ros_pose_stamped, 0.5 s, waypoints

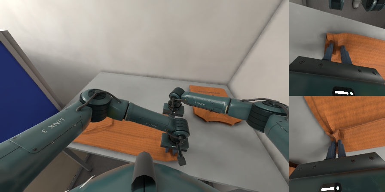R 503 -162 18, 1 0 -100, 21 98 0, 8. L 321 -129 16, 0 0 -100, 20 98 0, 25. Base. Head 0 42. Camera 112 0 571, 74 0 -67, 0 -100 0
right_pose: {position: {x: 0.5030, y: -0.1625, z: 0.0176}, orientation: {x: 0.105, y: 0.994, z: -0.001, w: 0.004}}
right_gripper: {position: 0.0080}
left_pose: {position: {x: 0.3207, y: -0.1293, z: 0.0163}, orientation: {x: 0.100, y: 0.995, z: -0.001, w: 0.002}}
left_gripper: {position: 0.0252}
base: {forward: 0.0000, left: 0.0000, turn_left: 0.000}
head: {pan: -0.001, tilt: 0.735}

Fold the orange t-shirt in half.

right_pose: {position: {x: 0.5022, y: -0.1624, z: 0.0135}, orientation: {x: 0.104, y: 0.995, z: -0.001, w: 0.003}}
right_gripper: {position: 0.0053}
left_pose: {position: {x: 0.3188, y: -0.1351, z: 0.0174}, orientation: {x: 0.100, y: 0.995, z: 0.005, w: 0.003}}
left_gripper: {position: 0.0367}
base: {forward: 0.0001, left: 0.0002, turn_left: 0.000}
